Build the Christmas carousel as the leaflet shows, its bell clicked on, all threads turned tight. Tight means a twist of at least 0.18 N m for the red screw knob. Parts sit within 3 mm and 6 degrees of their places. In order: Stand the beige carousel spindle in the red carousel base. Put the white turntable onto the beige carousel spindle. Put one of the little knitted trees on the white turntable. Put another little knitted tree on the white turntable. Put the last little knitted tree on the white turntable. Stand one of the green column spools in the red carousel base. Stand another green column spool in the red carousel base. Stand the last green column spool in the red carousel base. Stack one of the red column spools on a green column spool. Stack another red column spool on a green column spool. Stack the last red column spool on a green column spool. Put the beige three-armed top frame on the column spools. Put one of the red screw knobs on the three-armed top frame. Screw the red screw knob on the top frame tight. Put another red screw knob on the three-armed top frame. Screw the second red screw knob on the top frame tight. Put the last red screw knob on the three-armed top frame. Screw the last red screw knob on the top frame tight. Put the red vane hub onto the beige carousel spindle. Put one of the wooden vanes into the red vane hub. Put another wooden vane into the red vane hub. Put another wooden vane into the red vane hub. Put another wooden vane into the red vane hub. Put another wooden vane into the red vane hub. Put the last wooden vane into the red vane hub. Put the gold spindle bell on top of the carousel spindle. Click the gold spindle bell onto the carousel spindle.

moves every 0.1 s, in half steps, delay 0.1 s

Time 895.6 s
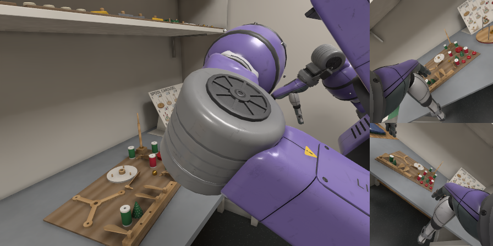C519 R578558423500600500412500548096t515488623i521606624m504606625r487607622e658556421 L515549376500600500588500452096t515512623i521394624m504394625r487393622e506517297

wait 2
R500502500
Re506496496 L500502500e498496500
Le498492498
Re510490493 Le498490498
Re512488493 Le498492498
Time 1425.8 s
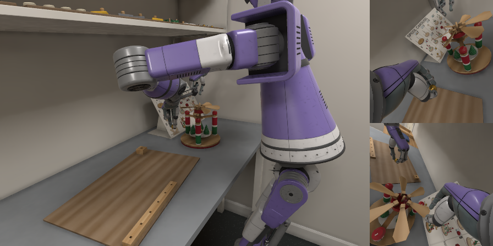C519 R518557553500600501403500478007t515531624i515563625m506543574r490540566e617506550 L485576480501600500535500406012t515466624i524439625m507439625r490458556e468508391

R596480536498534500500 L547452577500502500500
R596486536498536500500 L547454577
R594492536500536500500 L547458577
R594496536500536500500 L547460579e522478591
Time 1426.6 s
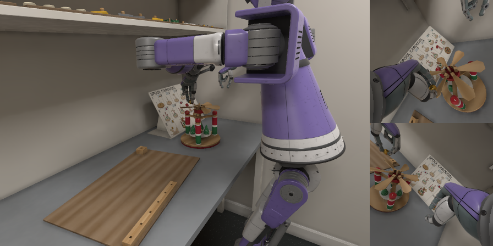C519 R561555570500600500405500531007t515531624i515563625m506543574r490540566e651492532 L506558515500600499534499406012t515466624i524439625m507439625r490458556e476501430

R545534519500514500500 L547500577e549500575
R523522509500506498500 L534520554
L518534531
L505528512t503482494m499509496r500499499
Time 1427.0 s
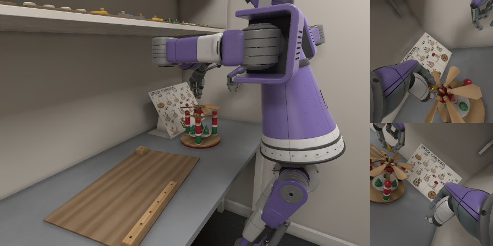C519 R570560573500600500408500539007t515531624i515563625m506543574r490540566e653491529 L515560530500600499534499406012t515466624i524439625m507439625r490458556e485503442

R498500498500500500500
L500502498
R500500500
hold
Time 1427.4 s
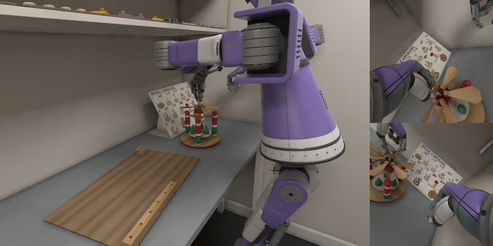C519 R569560573500600500408500539007t515531624i515563625m506543574r490540566e653491529 L516562530500600500534499406012t516466624i523439625m506439625r490457555e485504443

L500502496
L500504494
L500506496
L500506500
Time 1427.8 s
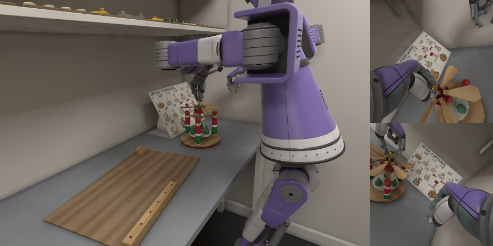C519 R569560573500600500408500539007t515531624i515563625m506543574r490540566e653491529 L515563530500600500534500406012t516466624i523439625m506439625r490457555e484504442

L500506500
L500506500
L500506500
L500506500
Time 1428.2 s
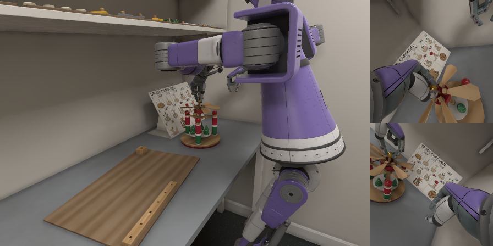C519 R569560573500600500408500539007t515531624i515563625m506543574r490540566e653491529 L515564530500600500534500406012t516466624i523439625m506439625r490457555e484505442

L500508500
L500508500
L502508500t501483494i499510496m500508497
L502510500
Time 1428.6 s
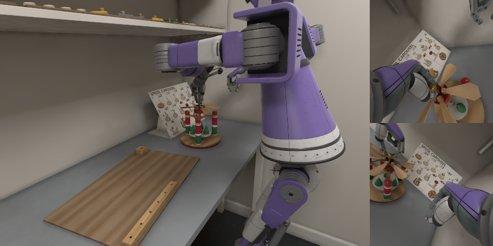C519 R569560573500600500408500539007t515531624i515563625m506543574r490540566e653491529 L515566530500600500534500406012t516466624i524439625m506439625r490457555e485506442

L500500500
hold
L498500500
hold
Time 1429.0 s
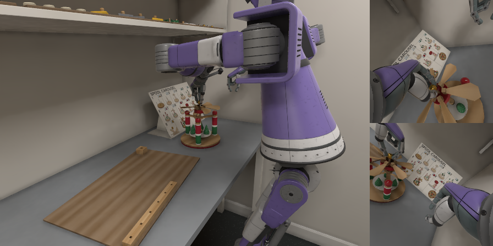C519 R569560573500600500408500539007t515531624i515563625m506543574r490540566e653491529 L516566530500600500534500406012t516466624i524439625m506439625r490457555e485506442

hold
hold
Lt501488496i498506498m500506498
Lt500496499i500502499m500502499
Lt500501500i500499500m500499500
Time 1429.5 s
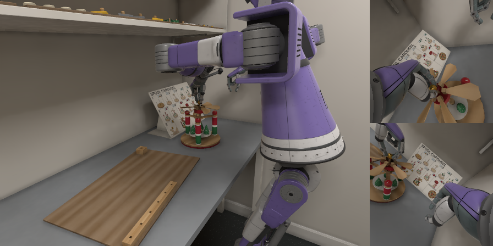C519 R569560573500600500408500539007t515531624i515563625m506543574r490540566e653491529 L515566530500600500534500406013t516466624i524439625m506439625r490457555e484506442

Lt500501500i500499500m500499500
Lt500502500i500498500m500498500
Lt500502500i500498500m500498500
Lt500503500i500497500m500497500
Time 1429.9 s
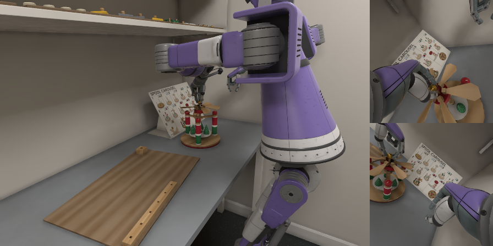C519 R569560573500600500408500539007t515531624i515563625m506543574r490540566e653491529 L515566530500600500534500406018t516469624i524436625m506436625r490457555e484506442

Lt500503500i500499500m500498500r500501502
Li500499500r500501505
Lr500503506
Li499499500r500502507
L500494500r500501505
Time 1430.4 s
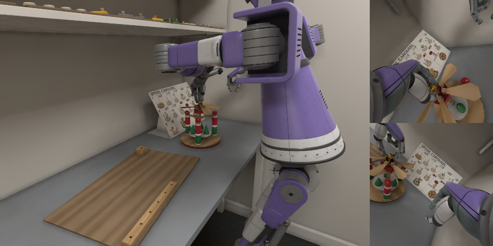C519 R569560573500600500408500539007t515531624i515563625m506543574r490540566e653491529 L515566530500600500534500406022t515471624i524435625m506434625r490459561e484506442

L500488500r500500504
L500492500500498500500
hold
hold
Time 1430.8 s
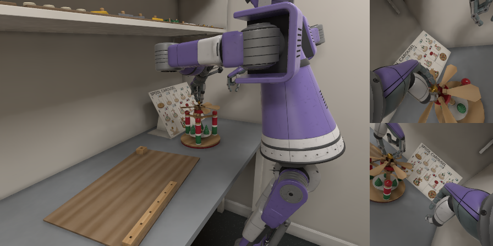C519 R569560573500600500408500539007t515531624i515563625m506543574r490540566e653491529 L515564530500600500534500406023t515471624i523434625m506434625r490460566e484505442

L500500500
hold
Lt500497500i500502500m500503500
Lt500495500i500504500m500505500
hold
Lt499496500i500504500m500505500
Lt499496500i500504500m500505500
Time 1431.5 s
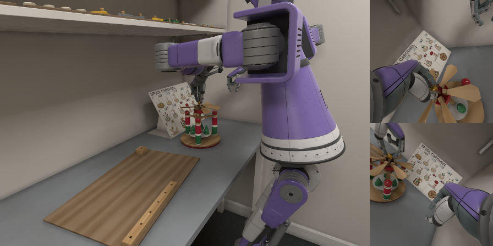C519 R569560573500600500408500539007t515531624i515563625m506543574r490540566e653491529 L516564530500600500535500406015t516467624i523438625m506439625r490460566e484505442

Lt500501500i500504500m500499500
Li500504500m500499499
Lt500494498i500501499m500504498
Lt501485496i499503499m499508498r500500498
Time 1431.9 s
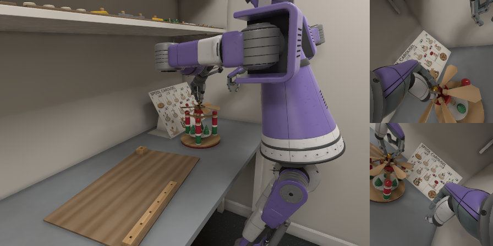C519 R569560573500600500408500539007t515531624i515563625m506543574r490540566e653491529 L516564530500600500535500406014t515469625i524441626m506439625r490460566e484505442

Lt501487497m499506499r500500497
L500502500t501492498i499502499m500504499
L500506500t500494498i500503499m500505498r500500497
L500512500
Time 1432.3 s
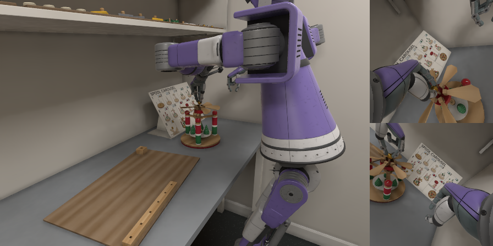C519 R569560573500600500408500539007t515531624i515563625m506543574r490540566e653491529 L515564530500600500535500406010t516465624i523440625m506440626r490460563e484505442

L500514500t500493498r500499498
L500516498t500492498
L500518498
L500518498
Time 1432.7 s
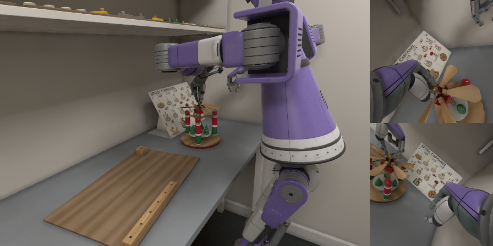C519 R569560573500600500408500539007t515531624i515563625m506543574r490540566e653491529 L516564530500600500534500406011t515467624i524441625m506441625r490459561e485506442

L500518498
L500514498t500490497i499503499m500505498
L500504498498504498500t500488497i499504499
L498494498
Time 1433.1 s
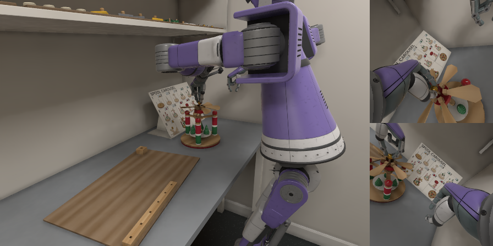C519 R569560573500600500408500539007t515531624i515563625m506543574r490540566e653491529 L516565530500600500534500406011t515466624i524440625m506441625r490459561e484506442

L498494500500502500500i499505498m500507497r500500499
L500496500
hold
hold
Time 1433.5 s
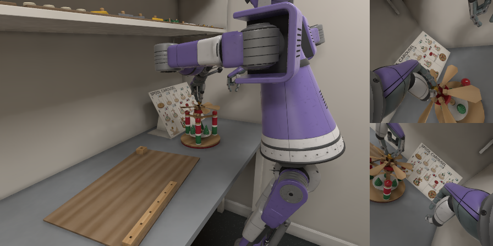C519 R569560573500600500408500539007t515531624i515563625m506543574r490540566e653491529 L515564530501600500533500405008t515464624i524442624m506441625r490459560e484506442

hold
L500500500500498500500
L498500500500494500500m500508497r500499499
Lr500499498
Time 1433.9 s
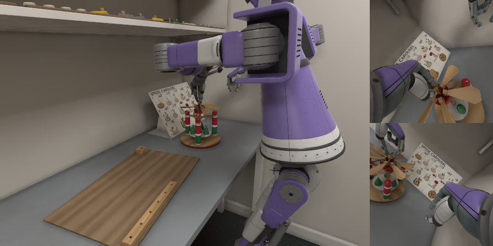C519 R569560573500600500408500539007t515531624i515563625m506543574r490540566e653491529 L515564530501600500534500406008t515464624i524442624m506441625r490459560e484506442

Lr500499498
Li499502500m499507497r500499498
Lt500492498i500501500r500499498
Lt500493498
Lt501494498
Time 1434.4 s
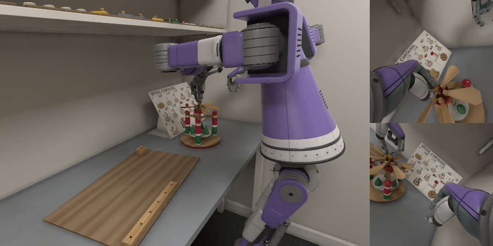C519 R569560573500600500408500539007t515531624i515563625m506543574r490540566e653491529 L515563530501600500535500406007t515464624i523442625m506441626r490457557e484506442

L502502502
Li499500500
Lm500506497
hold
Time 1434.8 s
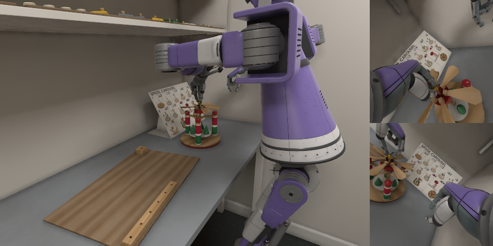C519 R569560573500600500408500539007t515531624i515563625m506543574r490540566e653491529 L515563530501600500535500406008t515465624i523442624m506442625r490457556e484506442

Lt500494498
Lr500501501
Lt500497499m500503499
Lt500499500m500500501r500499500
Lt500501500i500499500m500499500r500499499
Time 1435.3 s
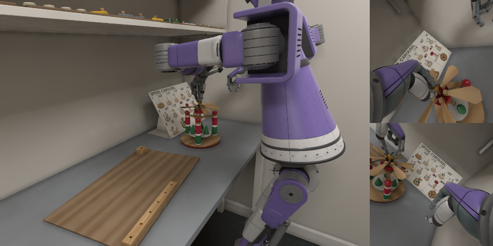C519 R569560573500600500408500539007t515531624i515563625m506543574r490540566e653491529 L515563530501600500535500406009t515466624i523442625m506441626r490456556e484506442

Lt500502500i500498500m500498500
Lt500502500i500497500m500497500
Lt500503500i500496500m500496500
Lt500508500i500491501m500491500r500502504
Li501493501r500503506
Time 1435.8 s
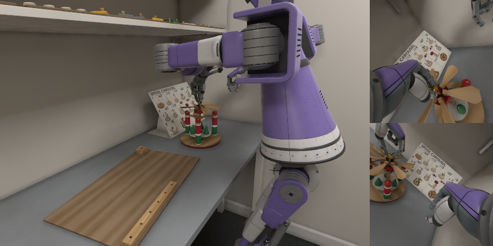C519 R569560573500600500408500539007t515531624i515563625m506543574r490540566e653491529 L515564530501600500535500406019t515470624i523436625m506436626r490457557e484506442

L500500500m500495500r500503507
Lr500501505
Lr500500504
hold
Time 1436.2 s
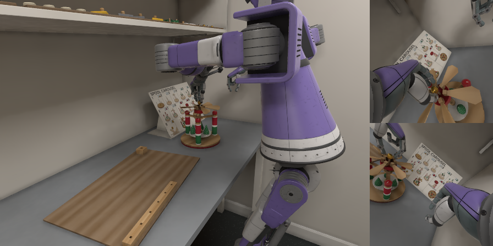C519 R569560573500600500408500539007t515531624i515563625m506543574r490540566e653491529 L515564530501600500535500406028t515475624i524432625m506431626r490460564e484506442

hold
hold
hold
L500480500t500503500i500497500m500498500
L500460498t500504500i500496500m500496500
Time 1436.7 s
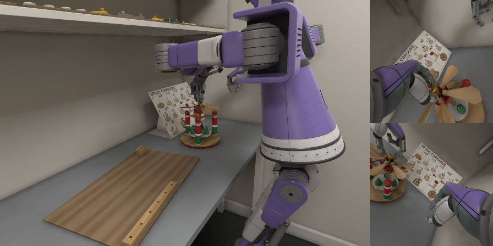C519 R569560573500600500408500539007t515531624i515563625m506543574r490540566e653491529 L515562530501600500535500406029t515475624i524431626m506431626r490460566e484505442

L505450492i500496500e496464498
L513446483
L530444464
L542442443
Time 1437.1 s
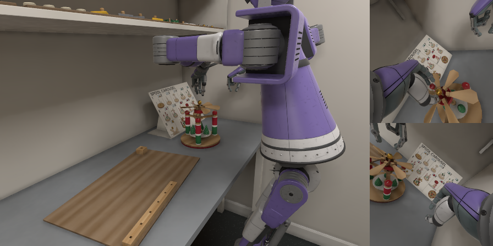C519 R569560573500600500408500539007t515531624i515563625m506543574r490540566e653491529 L519550526501600500535500406036t515479624i524428626m506427626r490460566e483497440

L552450429
L557462422e493468486
L561478420e497474492
L559494424e502486498
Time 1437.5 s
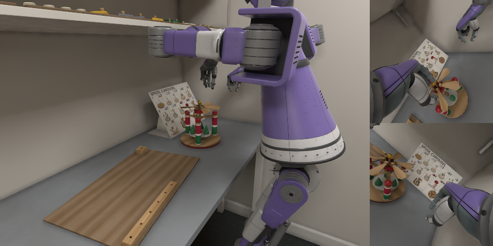C519 R569560573500600500408500539007t515531624i515563625m506543574r490540566e653491529 L531542509500600501535501406037t515479624i524427626m506427626r490460566e481491437

L544516443
L526532464
L513526483
hold
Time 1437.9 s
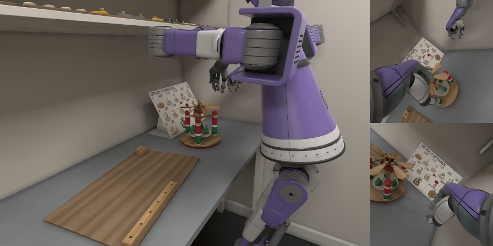C519 R569560573500600500408500539007t515531624i515563625m506543574r490540566e653491529 L538546501501600500535500406037t515479624i524427626m506427626r490460566e481493438

hold
hold
L500500498
hold
L500500500
